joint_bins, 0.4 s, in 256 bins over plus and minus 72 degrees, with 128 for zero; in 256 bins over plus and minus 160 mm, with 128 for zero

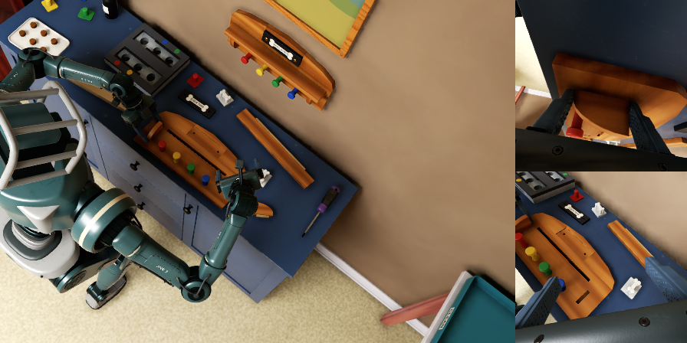R joints 14 57 25 115 -90 90 -41, 438 -364 226, 59 50 -64, 78 -55 29, 110. L joints 60 31 -72 106 -101 64 159, 421 -21 35, 2 -59 -80, 100 4 0, 69. Torso joints 331. Base. Camera -142 -619 1671, 39 13 -91, 62 -77 16

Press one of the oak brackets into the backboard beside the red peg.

128 128 127 127 128 128 128 255 126 128 127 126 127 126 126 137 128 128 128 128
